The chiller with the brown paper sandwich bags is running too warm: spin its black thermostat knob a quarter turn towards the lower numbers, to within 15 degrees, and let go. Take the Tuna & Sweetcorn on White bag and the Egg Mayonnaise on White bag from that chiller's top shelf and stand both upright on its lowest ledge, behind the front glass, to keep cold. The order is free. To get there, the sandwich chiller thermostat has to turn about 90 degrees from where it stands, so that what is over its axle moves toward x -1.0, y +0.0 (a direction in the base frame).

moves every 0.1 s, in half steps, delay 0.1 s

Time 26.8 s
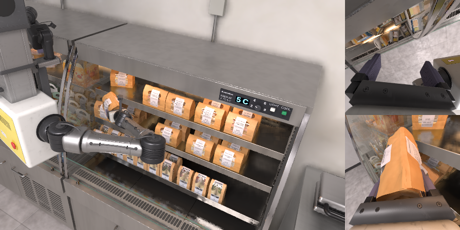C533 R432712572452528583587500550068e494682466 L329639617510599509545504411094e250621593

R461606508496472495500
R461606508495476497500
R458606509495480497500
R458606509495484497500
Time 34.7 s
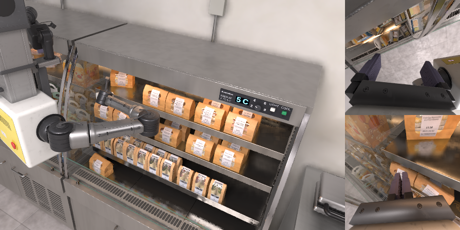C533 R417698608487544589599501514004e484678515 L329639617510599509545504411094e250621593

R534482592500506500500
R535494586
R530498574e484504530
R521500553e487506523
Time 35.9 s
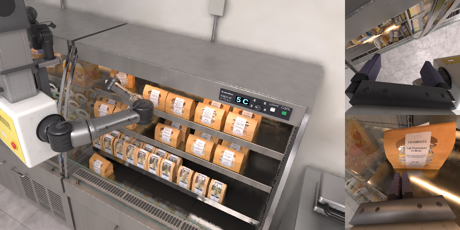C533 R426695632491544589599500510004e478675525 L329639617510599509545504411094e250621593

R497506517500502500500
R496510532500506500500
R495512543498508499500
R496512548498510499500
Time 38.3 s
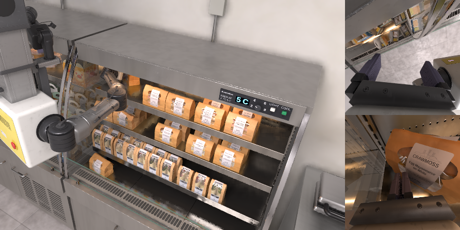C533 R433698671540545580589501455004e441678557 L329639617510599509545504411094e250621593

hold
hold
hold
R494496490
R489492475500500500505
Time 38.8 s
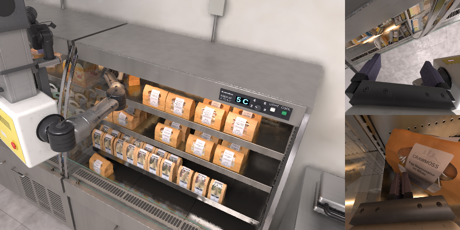C533 R433698671540545580589501455004e441678557 L329639617510599509545504411094e250621593

R484486450500496500500
R482484429500492500513
R492484411500482500500
R504488402500474500523
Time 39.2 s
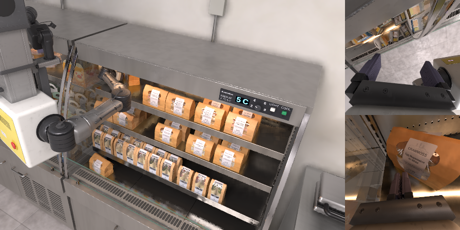C533 R430695658536544582592501460017e455677549 L329639617510599509545504411094e250621593

R521492404500470500500
R531496415498466499524
R540498440498466499500
R545500463499470502530
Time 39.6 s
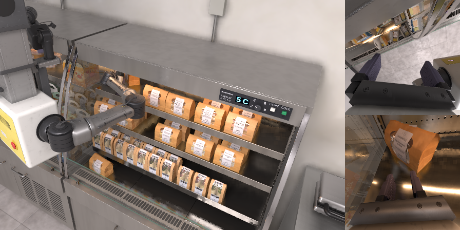C533 R436694640517544588598500481049e473676532 L329639616510599509545504411094e250621593

R550502484499472502500
R553502495500474500529
R555500501500476500500
R547500501500478500517
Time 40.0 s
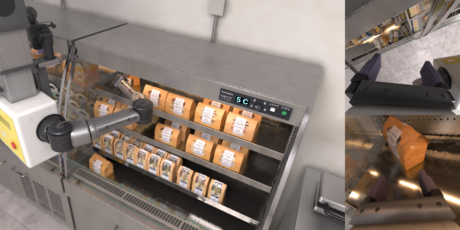C533 R446694639500545589600500500085e479674523 L329639617510599509545504411094e250621593

R536500502500484500500
R522500501500490500500
hold
R503500499
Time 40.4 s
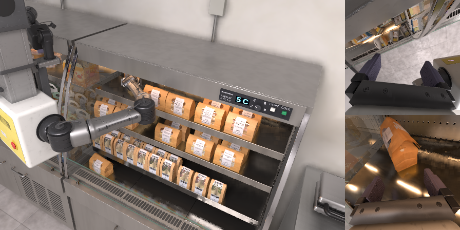C533 R452694639492545589600500509093e481671520 L329639617510599509545504411094e250621593

hold
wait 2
R501504510503500499500
R504506521504498500500
R509508537506498501500
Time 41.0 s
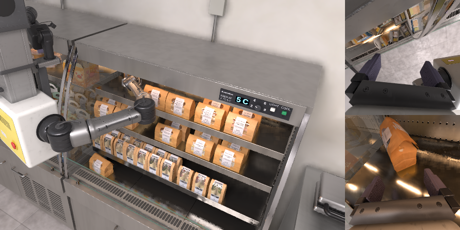C533 R452694641492543590600500509093e480672522 L329639617510599509545504411094e250621593

R511506547506498501500
R505508553
R500504553
R498502554
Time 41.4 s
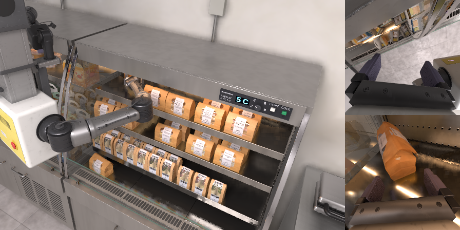C533 R453696650491541591599501510093e475672530 L329639617510599509545504411094e250621593

R497502551
R495504550
R495504545
R497502535
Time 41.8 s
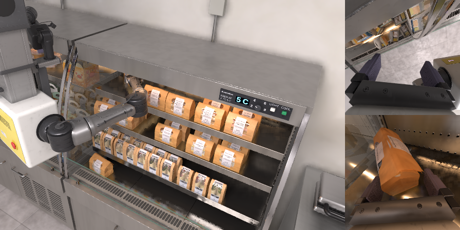C533 R452697661490541591599501510093e467673539 L329639617510599509545504411094e250621593

R499500522
R500500512
hold
hold
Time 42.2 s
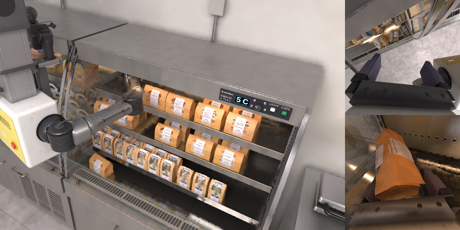C533 R452697664490541591599501510093e464674541 L329639617510599509545504411094e250621593

R502500501501500498471
hold
hold
hold
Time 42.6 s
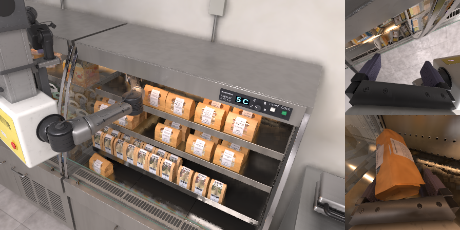C533 R452696664491541591599500510083e464674541 L329639617510599509545504411094e250621593

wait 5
R500500500500500500497
R500500500500500500496
R500500500500500500508
hold
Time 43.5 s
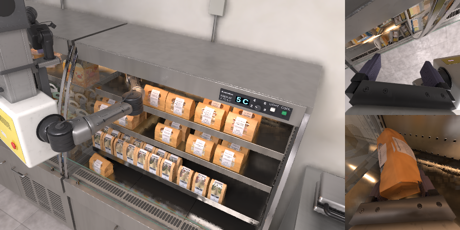C533 R452697664490541591599500510065e464674541 L329639617510599509545504411094e250621593

hold
hold
hold
hold
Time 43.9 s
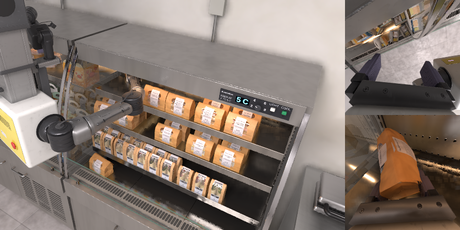C533 R452697664490541591599500511064e464674541 L329639617510599509545504411094e250621593

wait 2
R500494500504500500500
R501488498509500500500
R501478498515500502500
R499472497520500502500
R499472497519500503500
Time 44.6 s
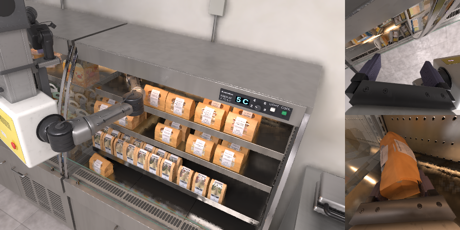C533 R452694664490534594599500510064e466674540 L329639616510599509545504411094e250621593

R501480498514500503500
hold
R500494500503500499500
hold
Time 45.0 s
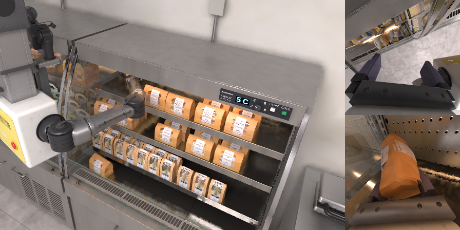C533 R452691664490526596599501510064e467676539 L329639617510599509545504411094e250621593

hold
hold
hold
hold
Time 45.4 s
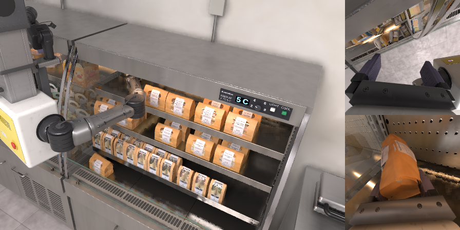C533 R452690664490526596599500510064e467676539 L329639617510599509545504411094e250621593

hold
hold
hold
hold
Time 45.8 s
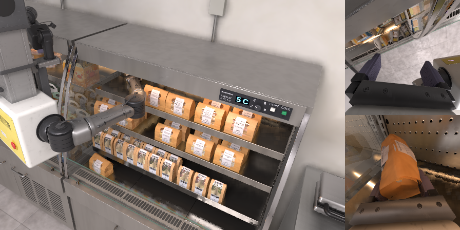C533 R452690664490526596599500510064e467676539 L329639617510599509545504411094e250621593

hold
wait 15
R498500492
R496500482
R493502464
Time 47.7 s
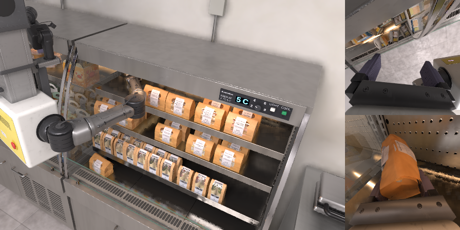C533 R451690662490526596599500510064e469677537 L329639617510599509545504411094e250621593

R488500448
R482498429
R479498415502496501500
R473500405502492501500
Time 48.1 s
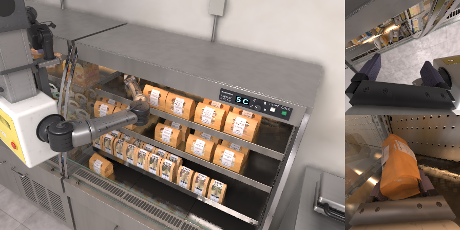C533 R449690650490526596599500510064e477684526 L329639617510599509545504411094e250621593

R469500398500490500500
R465502394500486500500
R463500390502482501500
R459502388502480501500
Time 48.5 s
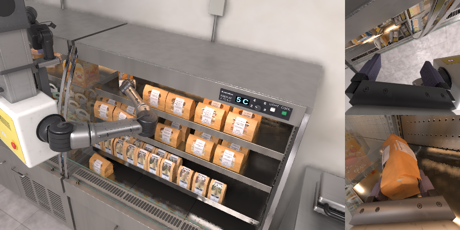C533 R443691629483526595598500518064e486686510 L329639617510599509545504411094e250621593

R457502387500480500500e529506415
R457502387500480500500e523502417
R457502387500480500500
R457504387499480502500
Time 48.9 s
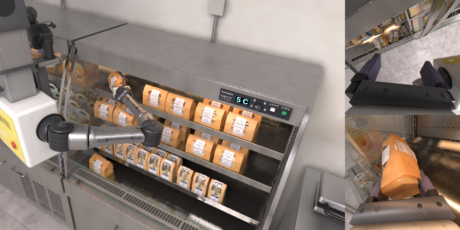C533 R433691603469526592595499532064e491686492 L329639617510599509545504411094e250620593

R461508389499480502500
R467520399500482500500
R476538411500486500500
R487564429500488500500
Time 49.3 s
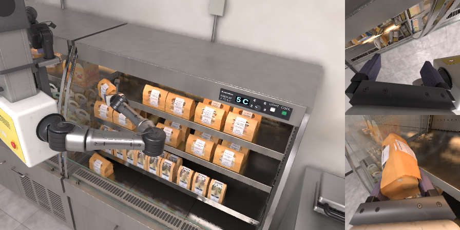C533 R427694584460526588591499542064e493686476 L329639616510599509545504411094e250620593

R495584443498490499500
R503600454
R506608460498494499500
R508612461
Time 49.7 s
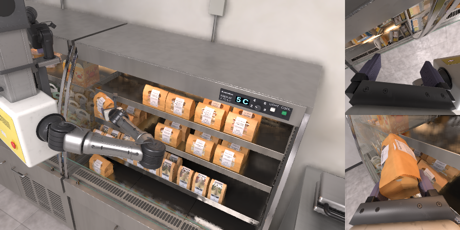C533 R427714571455528585588499547064e492695464 L329639617510599509545504411094e250620593

R510610462498494499500
R513610464497494498500
R520608468497492498500
R528608470495488497500
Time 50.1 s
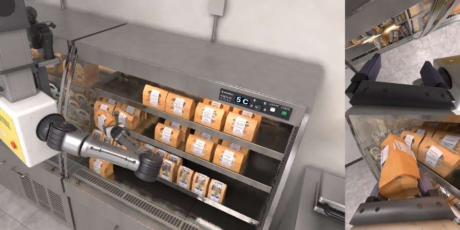C533 R429734565452529583586499551064e489701457 L329639617510599509545504411094e250620593

R536606472495486497500
R544602474493482496500
R548604476491480495500
R548602479492480493500
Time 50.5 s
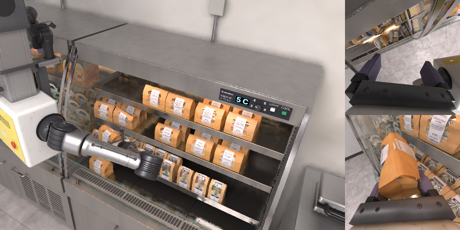C533 R438759558443535574579499561064e491697462 L329639616510599509545504411094e250620593

R546604482494480494500
R539604487497478498500e494540547
R532604495497476501500e488556551
R521594500499478502500
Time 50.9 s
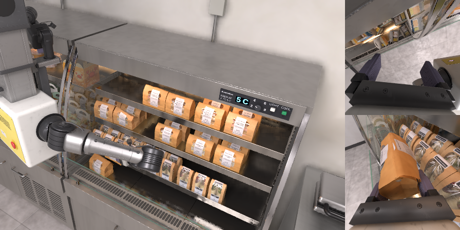C533 R446778556434538565570499571064e490704472 L329639617510599509545504411094e250621593

R513578505503480504500
R507554508503486504500
R505534507503492502500
R503514504
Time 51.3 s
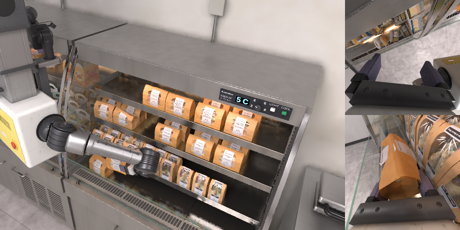C533 R448793557426536556560500580064e487713480 L329639617510599509545504411094e250621593

hold
hold
hold
hold
